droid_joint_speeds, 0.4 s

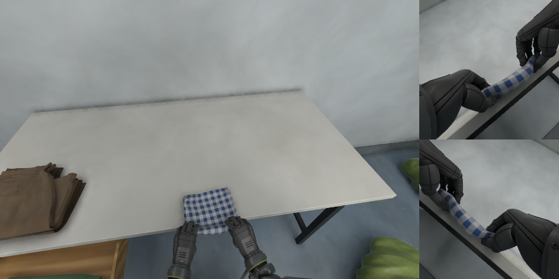R joints 16 42 -89 101 -89 -60 125, 367 -63 808, 71 35 -61, 57 23 79, 2, tips 14 32 104, 17 47 106, 4 47 106, -11 44 103, -24 43 92. L joints -2 31 -71 100 -92 -64 114, 351 47 809, 78 -15 -61, -61 7 -79, 2, tips 14 -35 103, 18 -50 105, 3 -49 105, -10 -47 103, -23 -47 92. Torso joints 782. Base. Head 0 46. Camera 132 0 1454, 70 0 -72, 0 -100 0

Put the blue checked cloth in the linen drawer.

[0.03, 0.11, 0.06, 0.28, 0.26, 0.12, -0.28, 1.00, -0.002, 0.002, 0.000, 0.000, 0.000, 0.000, 0.000, 0.000, 0.000, 0.000, 0.000, 0.000, 0.002, -0.002, 0.000, -0.03, 0.07, 0.08, 0.29, 0.26, 0.09, -0.31, 1.00, 0.001, -0.007, -0.004, 0.000, 0.004, 0.000, 0.001, 0.005, -0.004, 0.001, 0.005, -0.001, 0.000, 0.004, 0.000, 0.000, 0.000, 0.000, 0.000, 0.00, 0.00]
